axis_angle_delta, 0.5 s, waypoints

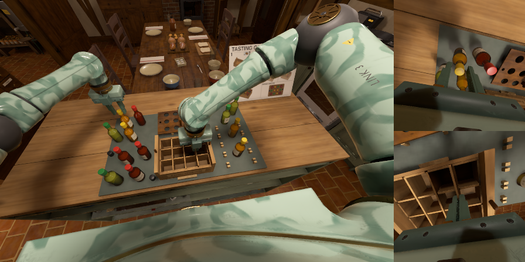R 360 -45 96, 0 0 -100, 0 -100 0, 3. L 582 273 132, -1 1 -100, 0 -100 -1, 34. Base. Camera 111 -11 572, 57 -9 -82, -16 -99 0

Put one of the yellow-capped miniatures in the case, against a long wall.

right position: -0.1 0.0 -1.8; rotation: 0.63 -0.76 0.16 0.2; gripper: 0.0
left position: 0.0 0.0 -0.4; rotation: -0.76 0.52 -0.39 0.1; gripper: 0.0
base: 0.0 0.0 0.0
